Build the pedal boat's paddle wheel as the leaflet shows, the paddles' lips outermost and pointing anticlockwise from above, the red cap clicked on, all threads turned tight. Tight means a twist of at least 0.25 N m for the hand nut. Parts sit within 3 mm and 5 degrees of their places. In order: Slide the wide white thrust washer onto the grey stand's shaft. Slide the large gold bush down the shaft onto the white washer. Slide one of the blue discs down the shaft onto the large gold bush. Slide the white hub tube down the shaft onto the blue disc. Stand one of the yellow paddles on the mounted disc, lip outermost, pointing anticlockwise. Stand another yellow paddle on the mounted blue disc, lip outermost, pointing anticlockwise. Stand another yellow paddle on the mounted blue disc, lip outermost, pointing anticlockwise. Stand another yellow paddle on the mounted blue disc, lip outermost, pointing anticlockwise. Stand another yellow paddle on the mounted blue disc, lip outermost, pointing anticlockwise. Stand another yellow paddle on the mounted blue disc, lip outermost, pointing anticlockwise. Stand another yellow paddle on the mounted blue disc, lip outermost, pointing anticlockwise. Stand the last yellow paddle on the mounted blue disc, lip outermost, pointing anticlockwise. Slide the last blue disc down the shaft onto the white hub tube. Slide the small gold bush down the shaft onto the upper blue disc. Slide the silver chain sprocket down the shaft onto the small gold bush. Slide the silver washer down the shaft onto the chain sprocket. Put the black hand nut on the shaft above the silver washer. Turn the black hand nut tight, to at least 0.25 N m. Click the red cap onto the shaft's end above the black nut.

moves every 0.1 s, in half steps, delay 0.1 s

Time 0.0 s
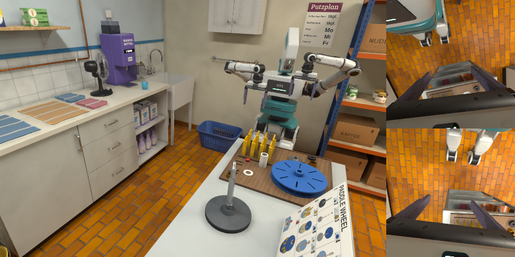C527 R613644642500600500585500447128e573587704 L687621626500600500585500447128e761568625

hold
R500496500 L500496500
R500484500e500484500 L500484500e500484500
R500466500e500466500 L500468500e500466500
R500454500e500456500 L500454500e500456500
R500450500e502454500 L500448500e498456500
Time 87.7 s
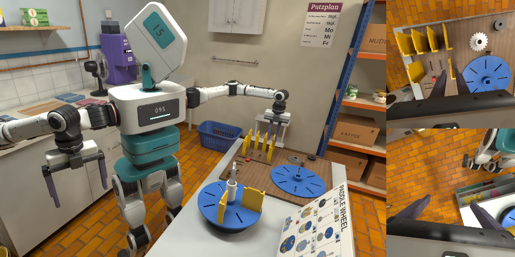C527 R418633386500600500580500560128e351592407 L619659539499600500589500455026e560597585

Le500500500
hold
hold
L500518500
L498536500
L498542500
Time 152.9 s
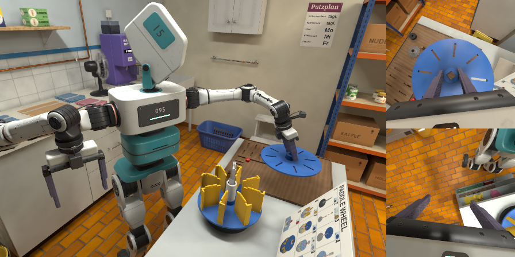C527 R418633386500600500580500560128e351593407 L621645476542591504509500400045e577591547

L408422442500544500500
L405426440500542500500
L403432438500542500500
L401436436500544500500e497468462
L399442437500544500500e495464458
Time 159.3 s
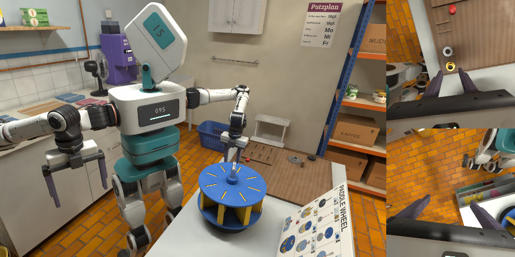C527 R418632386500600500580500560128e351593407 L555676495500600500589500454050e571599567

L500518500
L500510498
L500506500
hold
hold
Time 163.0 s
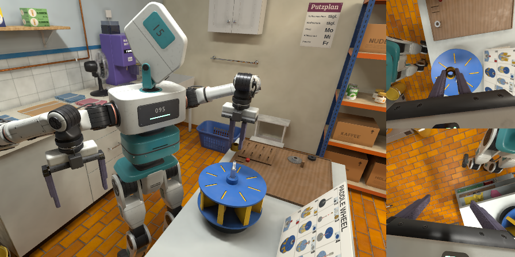C527 R418633386500600500580500560128e351592407 L547618446500600501589501455029e570571514

L491514435
L497528462
L500528486
L502520498
L502512502
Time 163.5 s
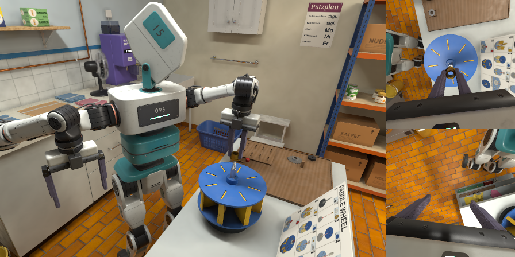C527 R418633386500600500580500560128e351592407 L544620431500600500589500455029e564570501

L500506502
hold
hold
L500516502
L501532504
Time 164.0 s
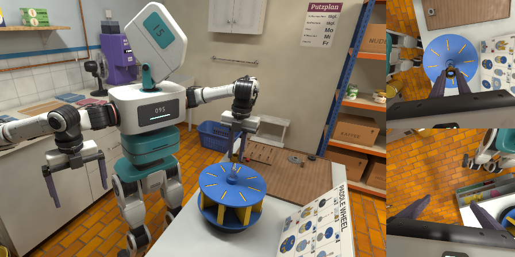C527 R418633386500600500580500560128e351592407 L545622431500600500589500455029e565571502

L502540502
L502540500
L500536500
L498528500
L500532500
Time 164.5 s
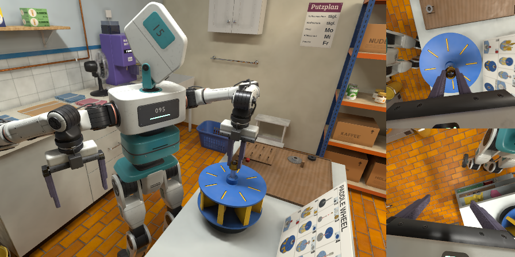C527 R418633386500600500580500560128e351592407 L545631432500600500589500455029e567576502

L500538500e504510503
L500536500
L500526500
L500518500
L500512500
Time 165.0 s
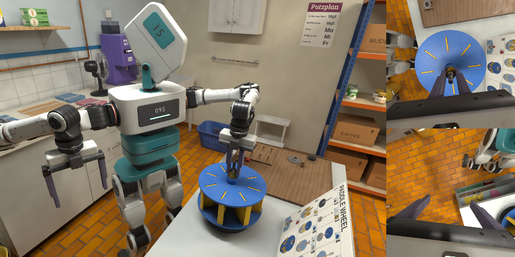C527 R418633386500600500580500560128e351592407 L545640432500600500589500455029e568579503

hold
hold
L500502500500500500519
hold
hold
hold
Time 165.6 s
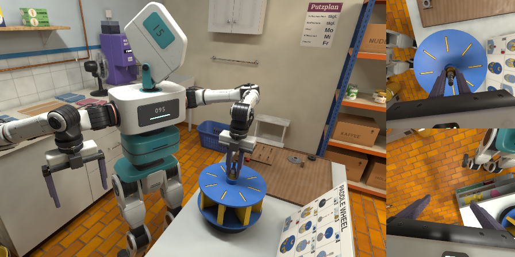C527 R418633386500600500580500560128e351592407 L545642432500600500589500455035e568580503

hold
hold
L511482519
L524468541
L547470564502506500500
L567486580506512497500
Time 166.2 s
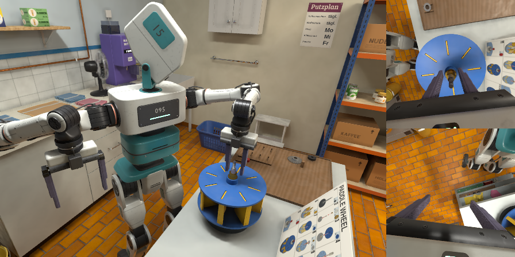C527 R418633386500600500580500560128e351592407 L547639436500600500589500455048e570579507

L582506584507516495500e522504578
L588520585509520495500
L592524587511522494500
L592528587511522492510
L592530585509520493500
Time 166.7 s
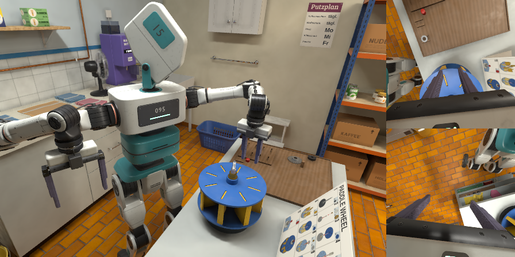C527 R418633386500600500580500560128e351592407 L569640458504600506581500441048e576582529

L594530582509520493500e501516572
L594530582509522493500
L594528582507522491500
L594530582507522491500
L594530582507522491500
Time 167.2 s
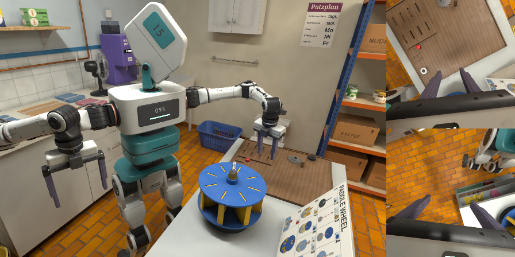C527 R418633386500600500580500560128e351592407 L594648481512599511567500426058e576588548

L594530582509522489500
L596530582507522489500
L595528580505522489500
L595528580505522489500
L595530578507522489500
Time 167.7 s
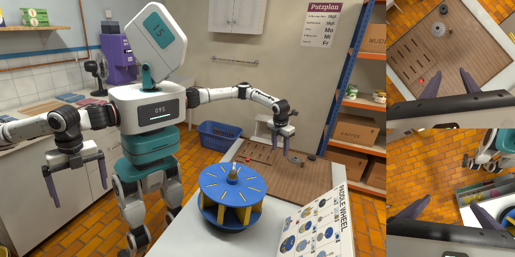C527 R418633386500600500580500560128e351592407 L620657504523596513551500414058e573594563

L593532579505520489500
L593534579505520489500
L593534579502522488500
L593536575502522488500
L590538571503522490500e501502504
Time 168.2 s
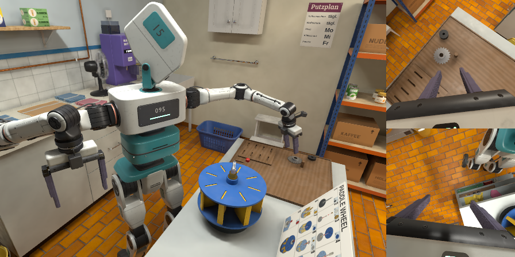C527 R418633386500600500580500560128e351592407 L646666526534593512532500405058e570597571

L572544557501516492500e503502496
L552546540501510492500e507504491
L529540518e507506489
L511528505e505506491
L504518499e503502496
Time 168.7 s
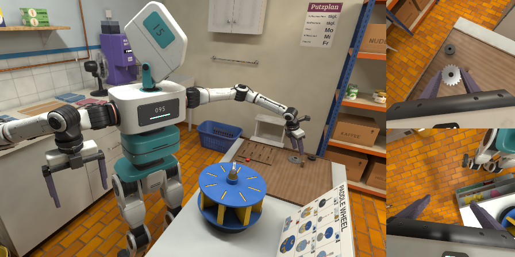C527 R418633386500600500580500560128e351592407 L663677540541591509520501402058e570598569

L500512498
L500506498
hold
hold
hold
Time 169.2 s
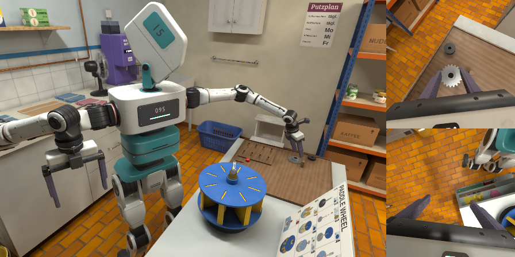C527 R418633386500600500580500560128e351592407 L663680540542590509520500402058e571599568

L500520500
L500540502
L500542502
L500530502500500500460
L500520502498500500460
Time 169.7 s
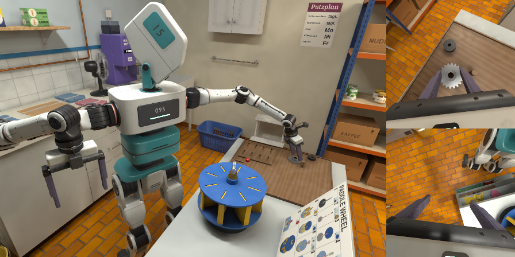C527 R418633386500600500580500560128e351592407 L663687541541591509520500402058e572600566

L498512502500500500460
hold
L500502500500500500463
hold
hold
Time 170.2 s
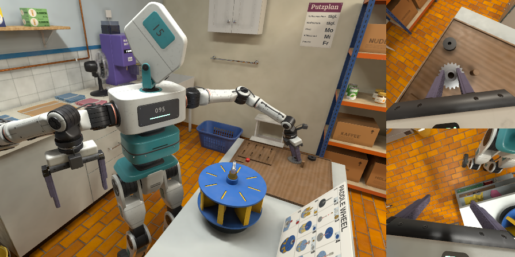C527 R418633386500600500580500560128e351592407 L663689541542591509520500402037e572601566

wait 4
L492478499
L479452495
L458436485500504500500
L438436474500510500500
L426438455500516500500
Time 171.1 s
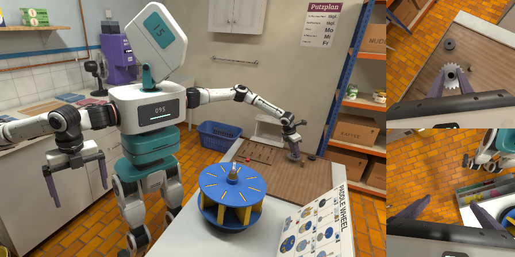C527 R418633386500600500580500560128e351592407 L658681540542591508519500402037e569599572

L421440440498522502500
L420444428498526502500
L419446422500526502500
L421446420500526500500
L423448417500526500500
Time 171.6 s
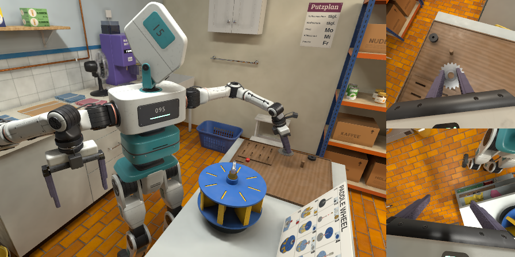C527 R418633386500600500580500560128e351592407 L637666524543590500499500400037e562598583

L423448417500526502500
L422448415500526502500
L422448413498526502500
L420450414498526502500
L420450416500526500500
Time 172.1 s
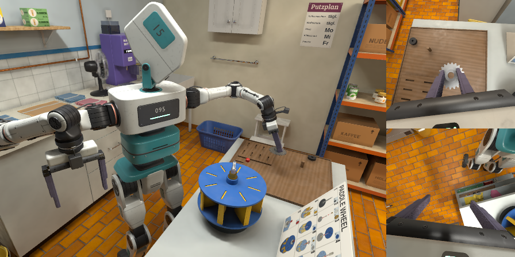C527 R418633386500600500580500560128e351592407 L616652502541591490475500403037e564597580

Re500500502 L422450415500526500500e526478452
L422448415500526502500e527470446
L423446417500526500500
L421450420500526500500
L421450420498526500500
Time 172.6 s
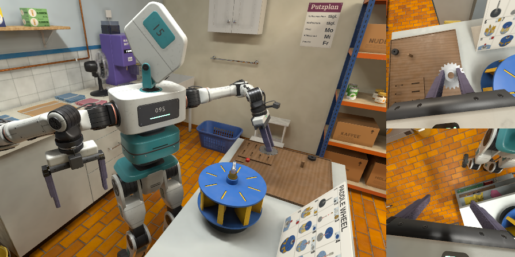C527 R418633386500600500580500560128e351592407 L595638479538591481453501412037e572591566

L421448420498526502500
L421448420500524502500e512456422
L421448418500524500500e505452419
L421450418498526500500e499456417
L421452418498526500500e493458416
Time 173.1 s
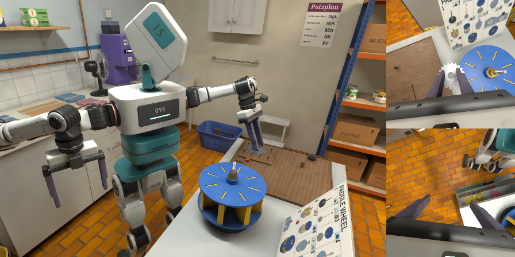C527 R418633386500600500580500560128e351593407 L573624457532591472433501425037e575581545

L421456420498526500500
L423466423498524500500
L430480429498522500500
L442500441500518500500
L456518457500512500500
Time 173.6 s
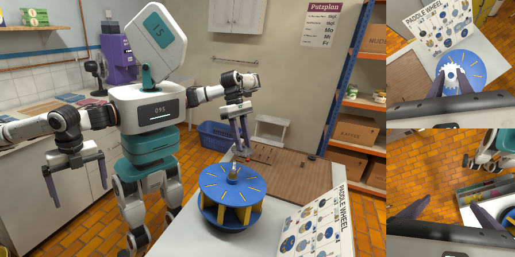C527 R418633386500600500580500560128e351592407 L552614436524591466418500443037e572572522

L477524477498506500500e495502480
L493524493
L500516500
L500510500
L500504500
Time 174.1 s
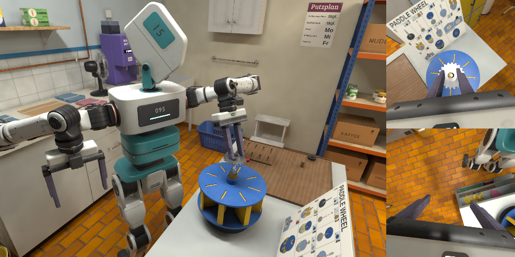C527 R418633386500600500580500560128e351592407 L546620430522591464415500447037e571572516

hold
hold
L500514500
L500530500
L500540500
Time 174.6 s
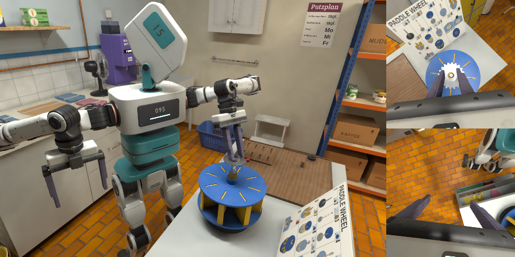C527 R418633386500600500580500560128e351592407 L546622429522591464415500447037e571573516

L500542500
L498534500
L498526500
L500522500
L500520500
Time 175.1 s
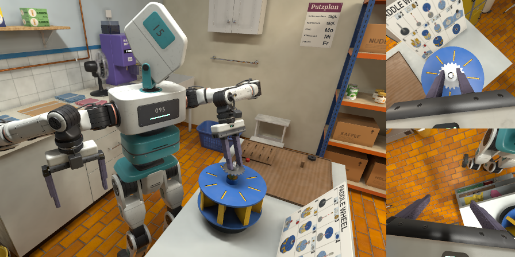C527 R418633386500600500580500560128e351592407 L546632429522591464415500447037e573578516

L500514500
L500508500
L500504500
hold
hold
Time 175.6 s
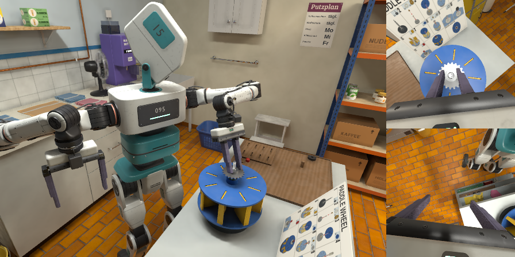C527 R418633386500600500580500560128e351592407 L546635429522591464415500447037e573580516

L500500500
hold
hold
hold
L500498500
hold
hold
hold
L500500500500500500519
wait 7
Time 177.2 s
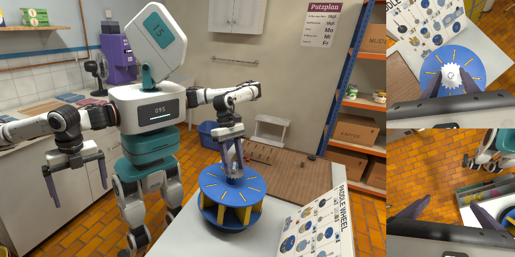C527 R418633386500600500580500560128e351592407 L546635429522591464415500447056e573580516

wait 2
L488490520
L475480542
L472474564502500502500
L476478582504498501503
L497500597509494505500
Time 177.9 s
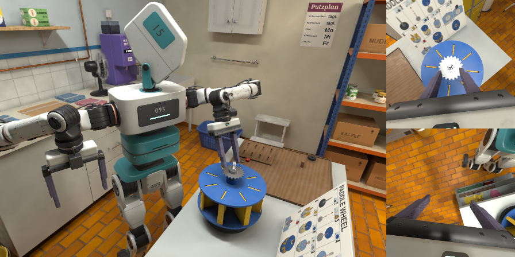C527 R418633386500600500580500560128e351592407 L542631437522591464415500447056e574578520

L518524607515490510500
L532540609518488512500e511526595
L538550608518488512500
L538556606518490512500
L538562602518488512500
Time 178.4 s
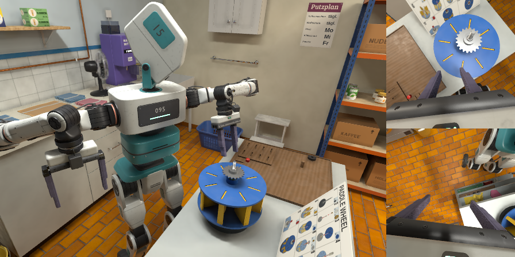C527 R418633386500600500580500560128e351592407 L546638465517596476420499440059e576583543

L537566596518488512500
L534572592516488512500
L532576589516488514500
L531578585516488512500
L531580579513490510500
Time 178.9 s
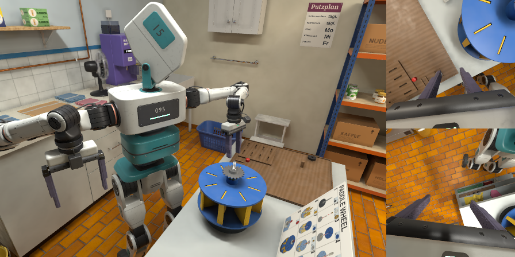C527 R418633386500600500580500560128e351592407 L556656491507599492427499432059e570595569

L526580573511492509500
L519570556507496505500
L512558533502498502500
L506544515
L503530506
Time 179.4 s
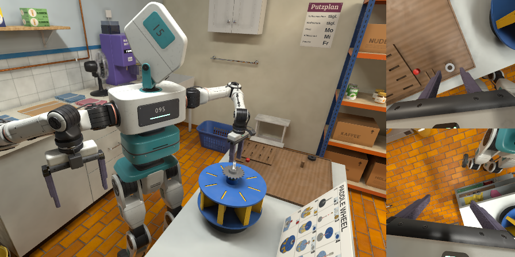C527 R418633386500600500580500560128e351592407 L562676508500600500431500428059e562598582

L502518500
L500510498
hold
hold
hold
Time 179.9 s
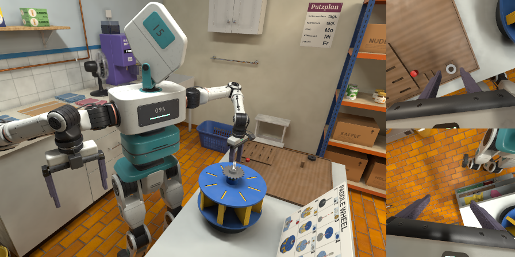C527 R418633386500600500580500560128e351592407 L563681509500600500431500428059e563599582

L500520500
L500540498
L500540498
L498530498
L498520500
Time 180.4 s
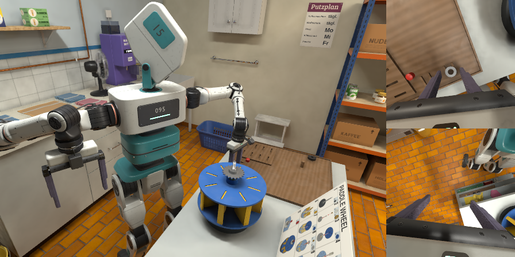C527 R418633386500600500580500560128e351592407 L562688508500600500431500428059e564599580

L500512500
hold
hold
L500500500500500500469
hold
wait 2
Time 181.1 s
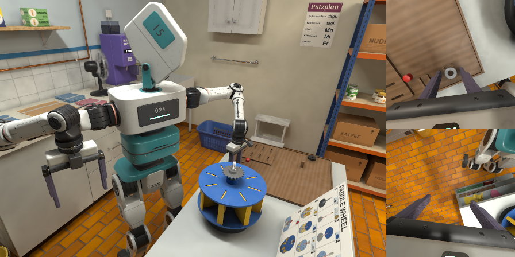C527 R418633386500600500580500560128e351592407 L562691508500600500431500428058e564599579

hold
L500500498
hold
hold
hold
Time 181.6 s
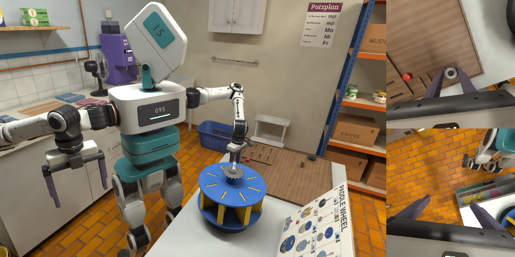C527 R418633386500600500580500560128e351592407 L563691508500600500434500425045e564599579

hold
L498500498
hold
hold
L497500496
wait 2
L500500500500500500500
hold
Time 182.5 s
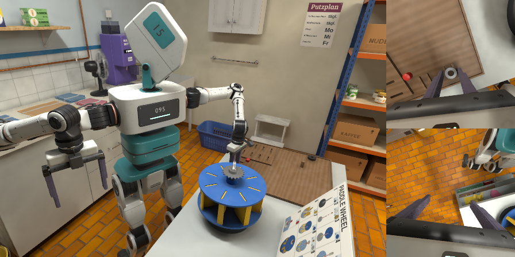C527 R418633386500600500580500560128e351592407 L562691508500600501434501425045e565599579

hold
hold
L500500500500508500510
hold
hold
hold
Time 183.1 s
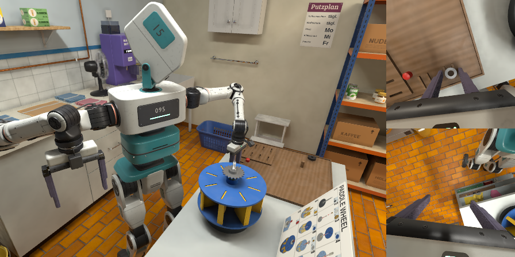C527 R418633386500600500580500560128e351592407 L562691508500600501435501424054e565599579

L500500500500502500500
L498500498498496500500
L498500498498490500500
L500498500500480500500
L500498500500474500500
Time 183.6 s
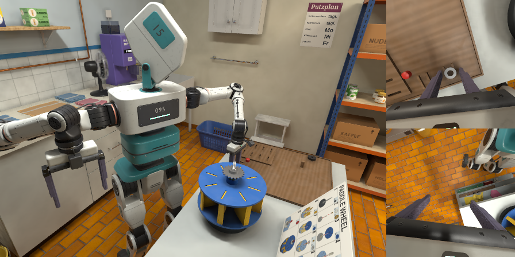C527 R418633386500600500580500560128e351592407 L562691508500600500438500421054e564599579

L500500500500476500500
L500500500500482500500
L500500500500488500500
L498500500500492500500
L498500500500494500500
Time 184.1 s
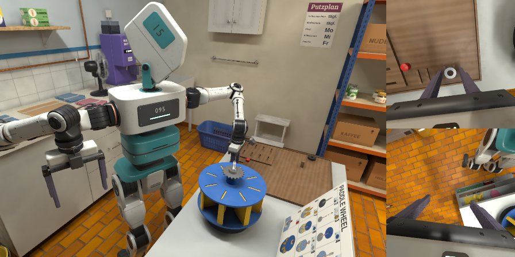C527 R418633386500600500580500560128e351592407 L562690508500600500453500412054e564599579

hold
hold
L500500502500500500474
hold
L500500500
hold
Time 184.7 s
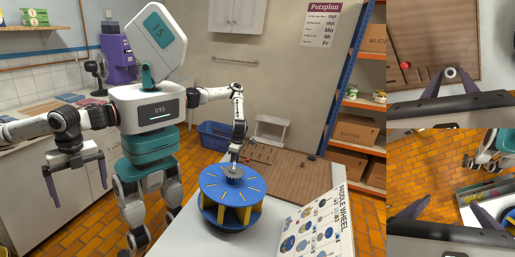C527 R418633386500600500580500560128e351592407 L562690508500600500455500411046e564599580

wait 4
L502500500
hold
hold
L499476496
L498448486
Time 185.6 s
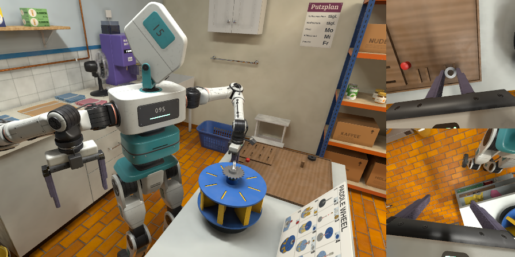C527 R418633386500600500580500560128e351592407 L562690508500600500455500411037e564599580

L493428465
L491418445
L489412433
L489410429
L486410425e533476417
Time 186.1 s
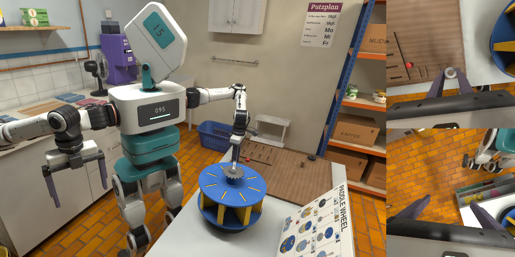C527 R418633386500600500580500560128e351592407 L560671497500600500455500411037e569598572

L486410425e531470411
L486412423e524466410
L484414421e518464409
L481416420e510460408
L479418420e502458407
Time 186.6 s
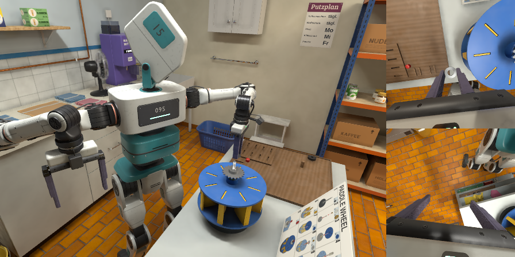C527 R418633386500600500580500560128e351592407 L557646477500600500455500411037e577590548

L479422416e493456404
L479424414
L476428412
L476434408e466442412
L476450408e461446416
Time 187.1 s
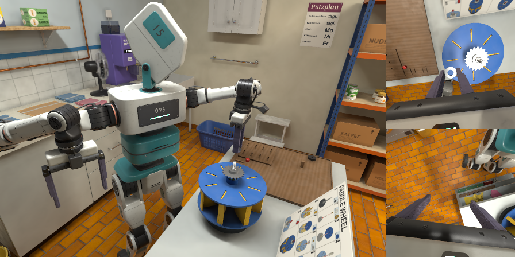C527 R418633386500600500580500560128e351593407 L550625454500600500455500411037e574578522

L478466412e462466422
L482496428e470488437
L489518445
L496528470
L499524490
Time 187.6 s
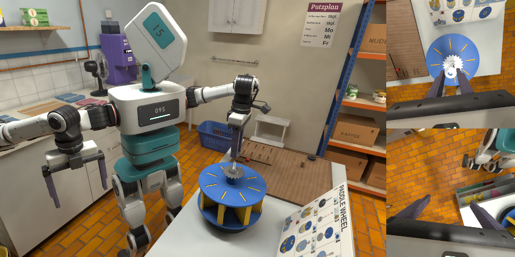C527 R418633386500600500580500560128e351593407 L545619433500600501455501411037e565571502

L500518500
L500512500
hold
hold
hold
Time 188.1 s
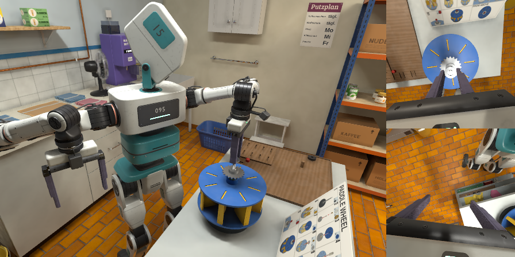C527 R418633386500600500580500560128e351593407 L545623431500600500455500411037e565573502

L502514500
L502528500
L500536500
L500534500
L500528500
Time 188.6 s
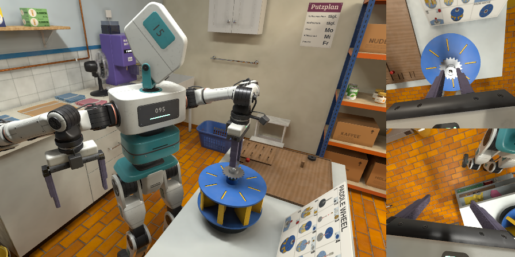C527 R418633386500600500580500560128e351593407 L545628431500600500455500411037e566575502

L500520500
L500512500
L500508500
hold
hold
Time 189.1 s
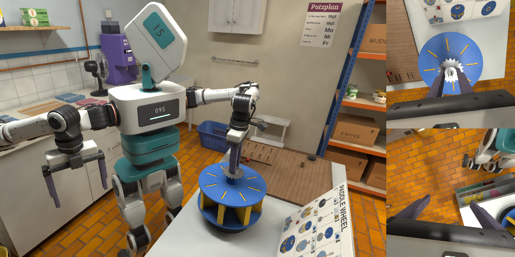C527 R418633386500600500580500560128e351593407 L545633431500600500455500411037e567578502

hold
L500500500500500500519
hold
hold
hold
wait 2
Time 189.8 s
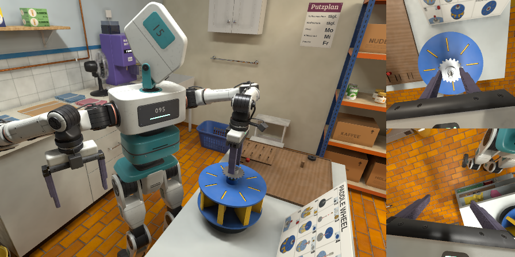C527 R418633386500600500580500560128e351593407 L545634431500600500455500411056e567578502

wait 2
L519484491
L540468485e494484499
L560470498497498496500e502484512
L575484520497496492500e515494534
L589504547494492489500e528504563
